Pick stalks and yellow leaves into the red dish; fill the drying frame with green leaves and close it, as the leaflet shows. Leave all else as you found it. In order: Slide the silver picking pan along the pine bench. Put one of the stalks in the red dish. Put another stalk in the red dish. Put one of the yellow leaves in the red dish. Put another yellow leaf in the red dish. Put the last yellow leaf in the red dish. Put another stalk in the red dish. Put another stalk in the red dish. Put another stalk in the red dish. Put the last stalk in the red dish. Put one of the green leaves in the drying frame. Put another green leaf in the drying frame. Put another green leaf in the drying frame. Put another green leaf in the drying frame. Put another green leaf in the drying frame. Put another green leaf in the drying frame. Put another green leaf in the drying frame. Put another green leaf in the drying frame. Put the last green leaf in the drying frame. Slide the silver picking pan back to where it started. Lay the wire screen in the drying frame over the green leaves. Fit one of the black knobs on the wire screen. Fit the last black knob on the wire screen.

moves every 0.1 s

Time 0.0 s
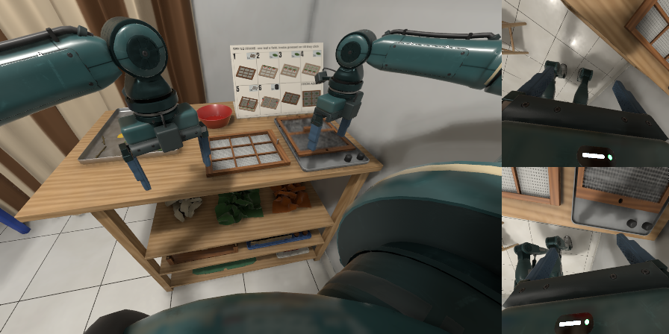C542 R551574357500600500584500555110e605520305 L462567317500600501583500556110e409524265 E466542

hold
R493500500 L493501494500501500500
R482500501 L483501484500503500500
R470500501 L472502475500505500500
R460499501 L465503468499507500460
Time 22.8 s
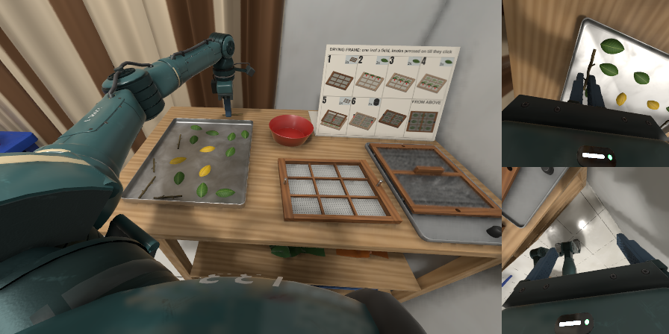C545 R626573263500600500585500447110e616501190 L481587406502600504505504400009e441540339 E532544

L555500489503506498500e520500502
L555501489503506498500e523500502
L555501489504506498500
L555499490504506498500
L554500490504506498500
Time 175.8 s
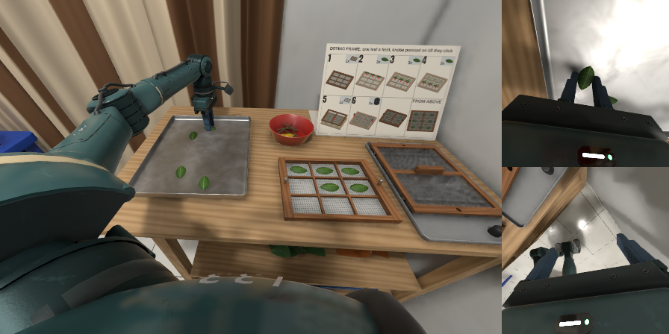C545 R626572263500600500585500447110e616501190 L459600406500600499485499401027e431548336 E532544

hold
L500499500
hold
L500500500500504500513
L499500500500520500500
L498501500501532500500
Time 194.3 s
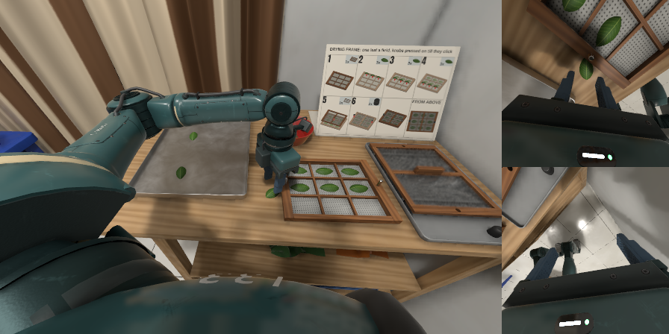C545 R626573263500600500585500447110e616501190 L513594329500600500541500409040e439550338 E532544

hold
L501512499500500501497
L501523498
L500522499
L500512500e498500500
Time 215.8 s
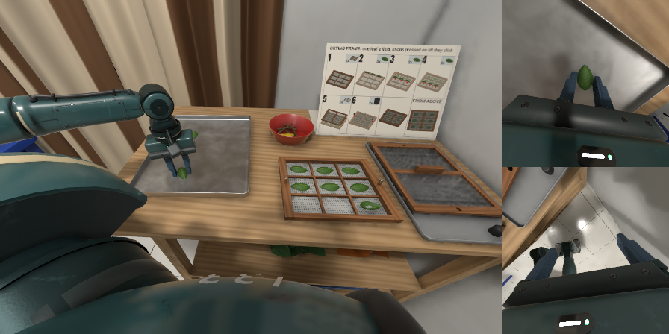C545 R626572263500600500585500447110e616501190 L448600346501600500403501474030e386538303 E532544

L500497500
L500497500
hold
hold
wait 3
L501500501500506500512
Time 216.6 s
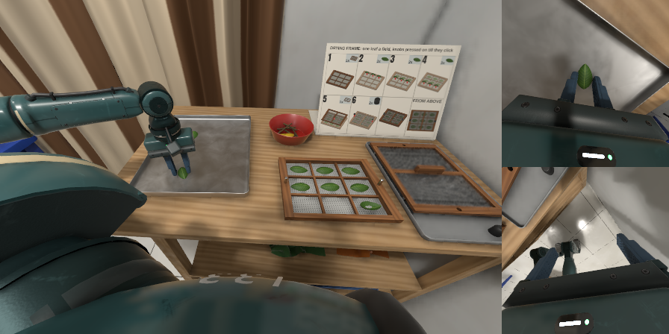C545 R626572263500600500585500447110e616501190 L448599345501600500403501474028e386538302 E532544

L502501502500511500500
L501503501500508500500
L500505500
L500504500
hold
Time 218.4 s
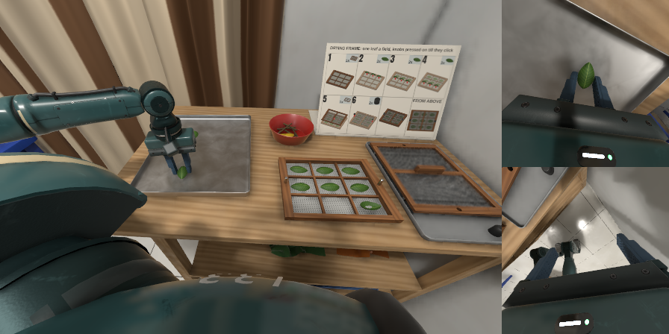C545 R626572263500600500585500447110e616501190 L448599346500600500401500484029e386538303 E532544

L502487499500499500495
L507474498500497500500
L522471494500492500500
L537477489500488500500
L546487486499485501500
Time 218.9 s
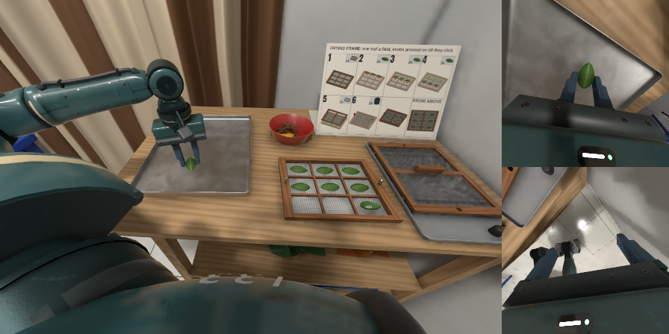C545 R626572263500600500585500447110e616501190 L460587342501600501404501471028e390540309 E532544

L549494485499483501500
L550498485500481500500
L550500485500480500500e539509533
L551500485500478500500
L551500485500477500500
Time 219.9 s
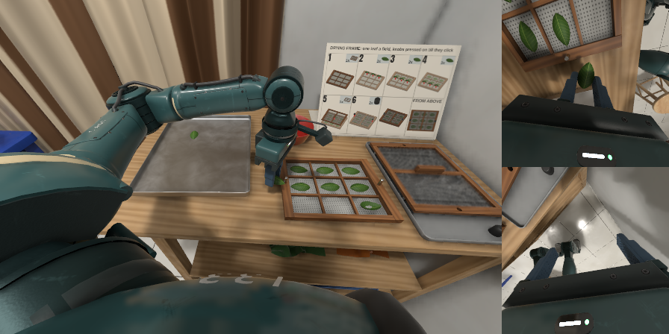C545 R626572263501600500585500447110e616501190 L515587326499600500455500411028e440548338 E532544

L551500485501478499500e551493505
L550501485500480499500
L550501485500482500500
L550501485500484500500
L547504486501486499500
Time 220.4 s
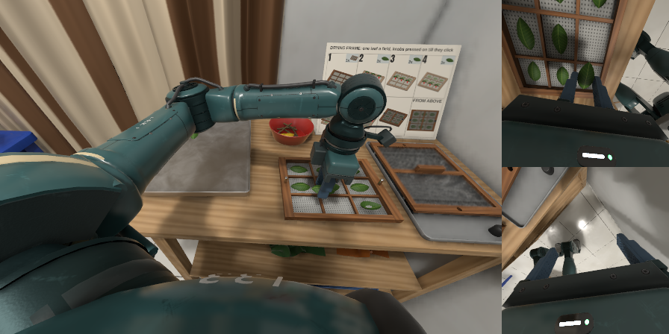C545 R626572263501600500585500447110e615500190 L540587318499600500485499401028e469546338 E532544

L536510490501489499500
L524514494500493499500
L512510498
hold
hold
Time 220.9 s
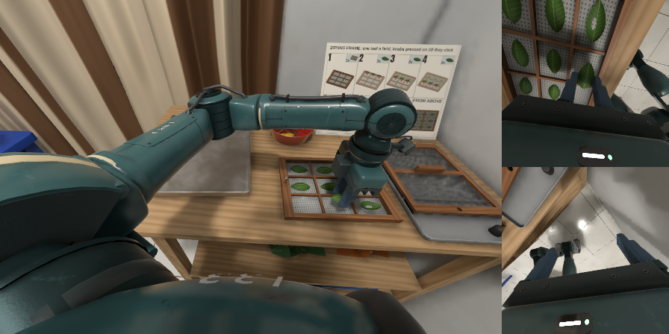C545 R626572263500600500585500447110e616500190 L551591315500600500496500400028e479548334 E532544

L499500500
L500501500
L500508501
L501516502
L501516502
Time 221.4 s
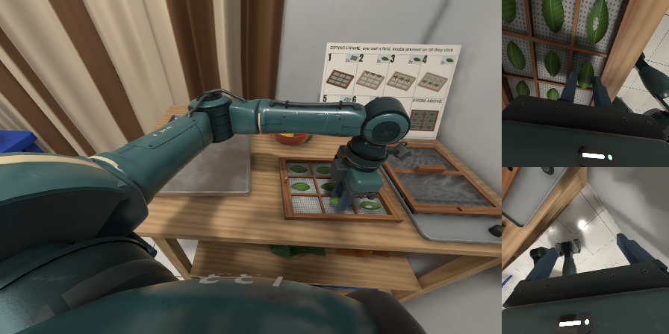C545 R626572263500600500585500447110e616500190 L551596315500600500496500400028e479550334 E532544

L500512500
L500509500
L500506500500500500510
L500503500500500500506
hold
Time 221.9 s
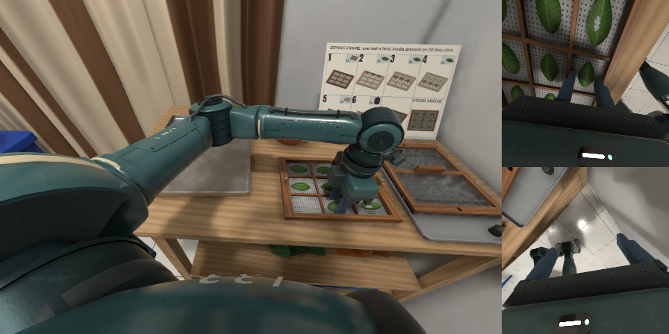C545 R626572263500600500585500447110e616500190 L551599315500600500496500400034e479552334 E532544

hold
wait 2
L498486501500498500500
L495472504500496500500
L482470514500491500500
L469478523500487500506e467487511
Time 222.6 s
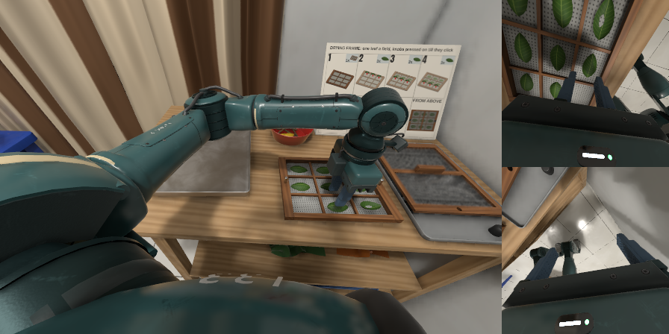C545 R626572263500600500585500447110e615500190 L550591317500600500500500400034e476548336 E532544

L461486530500483500500
L458494531500481500500
L457499531500479500500
L457500531500477501500
L457500532499475501500
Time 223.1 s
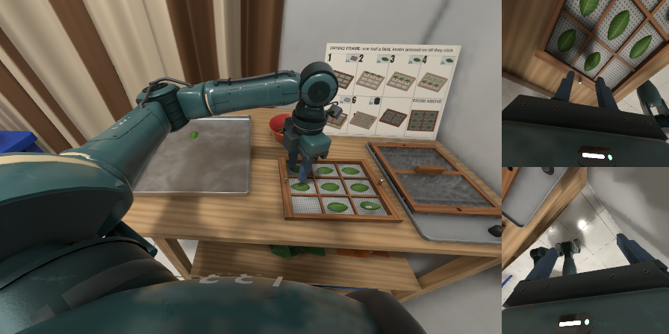C545 R626572263500600500585500447110e616501190 L525587335500600500539500408040e452547339 E532544

L457500532500474500500
L457500532500474500500
L458500531500474501500
L458500532500472501500e466495492
L457500533500472500500e466494490
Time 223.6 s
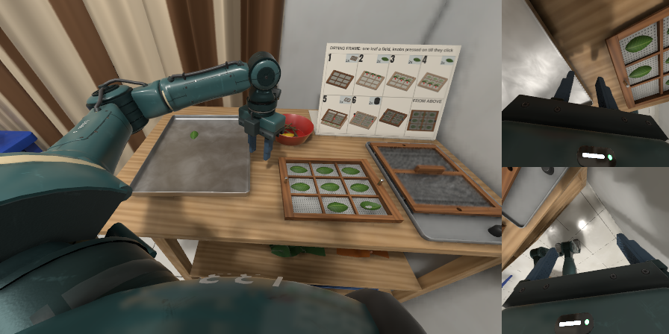C545 R626572263500600500585500447110e616501190 L502586352500600500579500438040e430546336 E532544

L457500533500472500500
L457500532500472500500
L457500532500473501500
L457500532501474501500
L458500532501475500500
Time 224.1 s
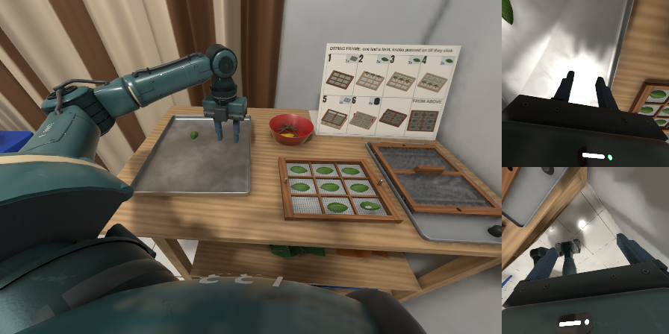C545 R626572263500600500585500447110e616501190 L479587370500600500599500485040e416545331 E532544

L457500532500476500500
L457500532500478501500
L457501532501479501500
L458502532501481500500
L460505530500484500500e499496500
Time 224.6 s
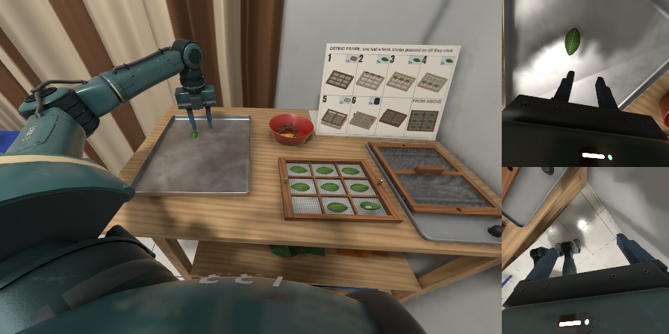C545 R626572263500600500585500447110e616501190 L456587387500600500596500526040e411545328 E532544

L469511523500489500500
L480514515501493500500
L491510507501496501500
L497504502
hold
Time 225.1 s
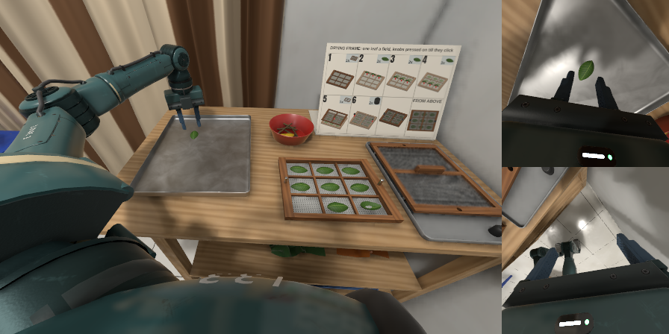C545 R626572263500600500585500447110e616501190 L446592394500600500592500539040e411544328 E532544

L500500500
L501502500
L501512501
L501521501500499500500
L500519501
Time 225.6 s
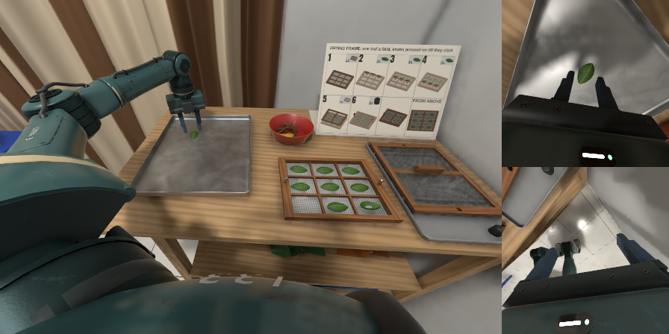C545 R626572263500600500585500447110e616501190 L446597395500600500592500539040e411546328 E532544

L501512501
L501507500
L500505500
L500503500
hold
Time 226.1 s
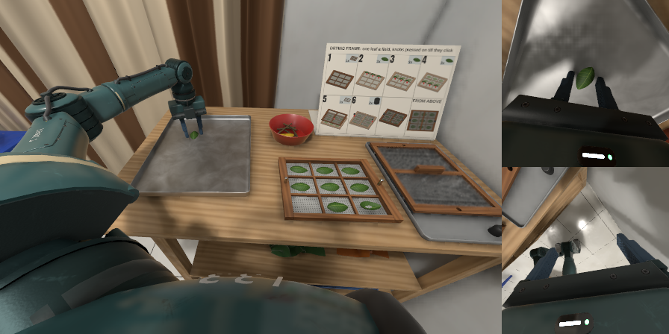C545 R626572263500600500585500447110e615501190 L446600395500600500592500539040e411547328 E532544

hold
L500502500500500500488
hold
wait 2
L500501500500500500497
L500497500
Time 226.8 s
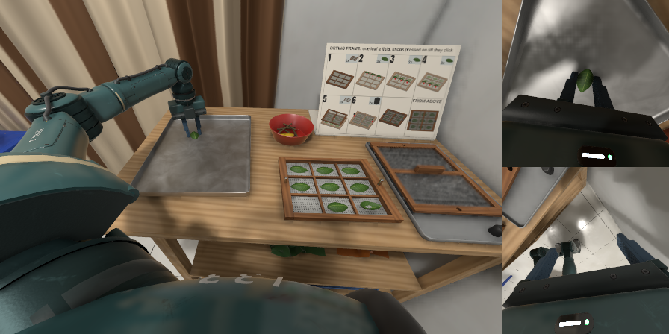C545 R626572263500600500585500447110e616501190 L446600395500600500592500539029e411547328 E532544

L500496500500500500496
L500496500500500499509
L500500500
L500501500500500500500
L500500500
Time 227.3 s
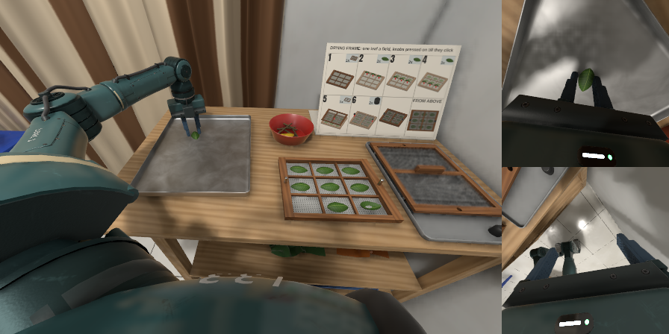C545 R626572263500600500585500447110e616501190 L446599395501600500592499539028e411547328 E532544

L500500500500501500512
L502500498500512500500
L504501496500525500500
L503503497500521500500
L501505499
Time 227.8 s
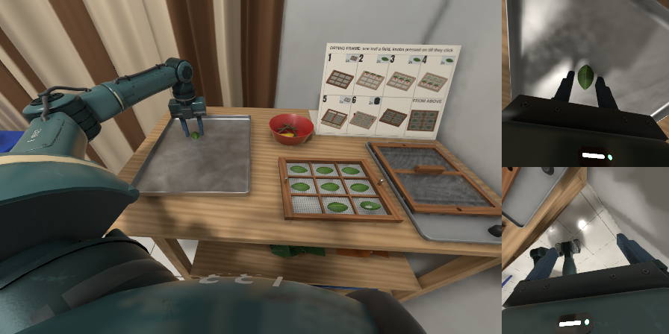C545 R626572263500600500585500447110e616501190 L447600394501600500598499517040e411547327 E532544

L500504500500502500500
L500503500500500500488
hold
hold
hold
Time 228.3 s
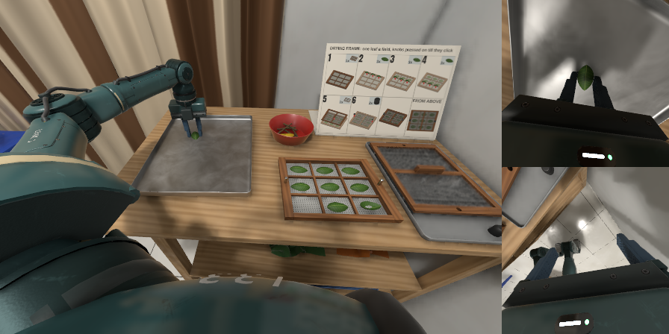C545 R626572263500600500585500447110e616501190 L447600394501600500599499514029e411547327 E532544

hold
L500500500
L500497500
L500497500
L500498500500500500500
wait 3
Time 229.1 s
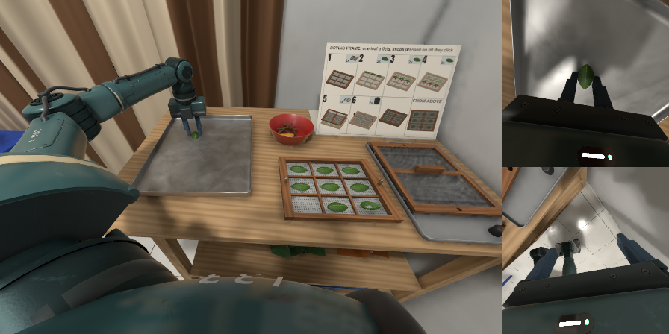C545 R626572263500600500585500447110e616501190 L447599393500600500599500514028e411547327 E532544

L500500500500506500512
L500501501500511500500
L500503501500508500500
L500505500
L500504500
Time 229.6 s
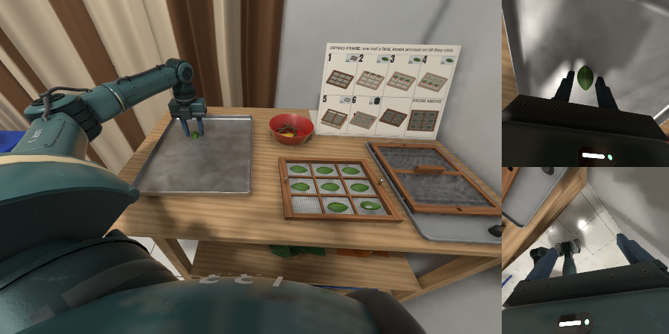C545 R626572263500600500585500447110e616500190 L447600394501600500600499503040e411547327 E532544

hold
L500503500500500500488
hold
hold
L500503499
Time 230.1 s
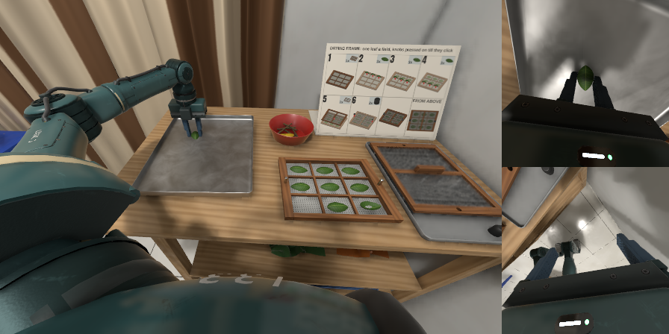C545 R626572263500600500585500447110e616501190 L447600394500600501600500503029e411547328 E532544

L500502499
L500500499
L500497499
L500497500
L500498500
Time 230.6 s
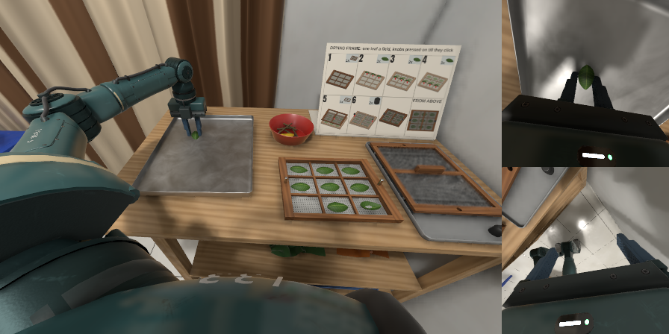C545 R626572263500600500585500447110e616501190 L447599394500600500600500503028e411547327 E532544

hold
hold
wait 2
L501500500500504500512
L501501501500507500500
L501504501
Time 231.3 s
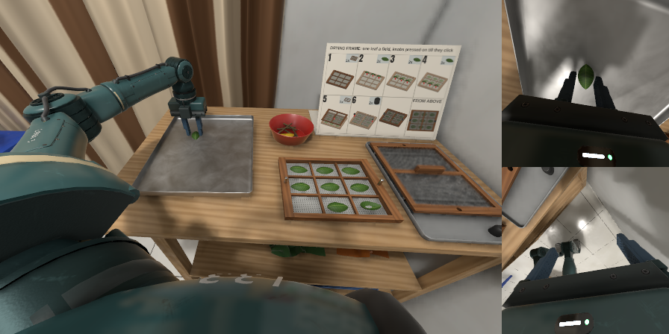C545 R626572263500600500585500447110e616501190 L447599394500600500600500498038e411547328 E532544

L501506500
L500505500
hold
hold
hold
L500503500500500501488
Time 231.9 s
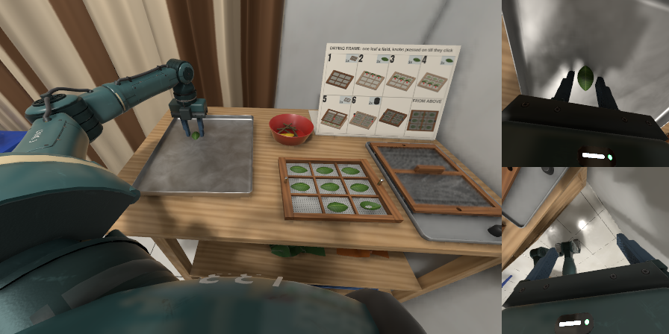C545 R626572263500600500585500447110e616501190 L447600394500600500600500497040e411547328 E532544

hold
hold
hold
L498502500
L498499500
L498497500
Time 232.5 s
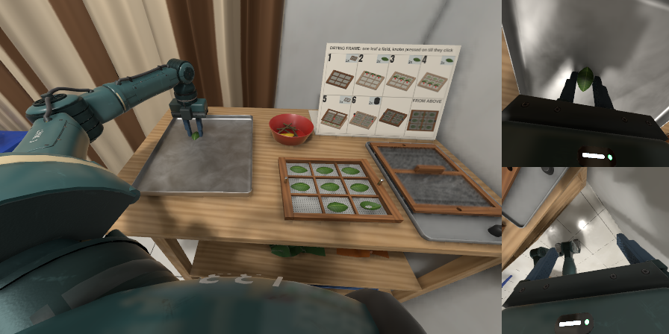C545 R626572263500600500585500447110e616501190 L448600394500600500600500497029e411547328 E532544

L500496500
hold
hold
hold
L501487499499502500495
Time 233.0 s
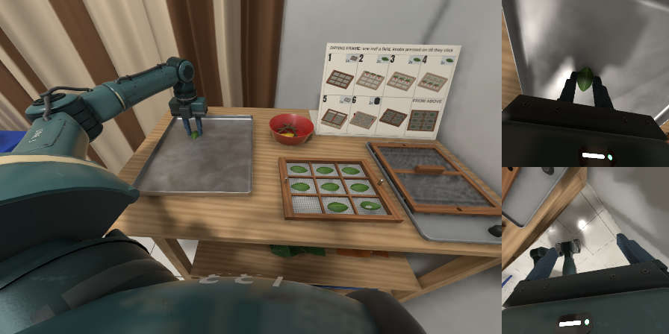C545 R626572263500600500585500447110e616501190 L448599394499600501600501497029e411547328 E532544

L505474496499504500500
L517472486500508500500
L526478477500511500500
L518488483500508500500
L505497494
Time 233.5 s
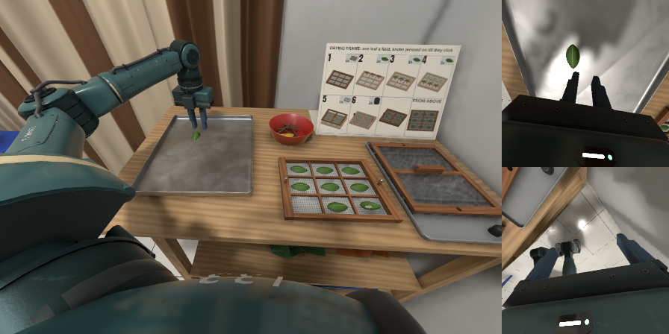C545 R626572263500600500585500447110e615500190 L455588387499600501599501484024e411545328 E532544

hold
hold
L491500507500501500516
L483501514500503500500
L483508515500503499500
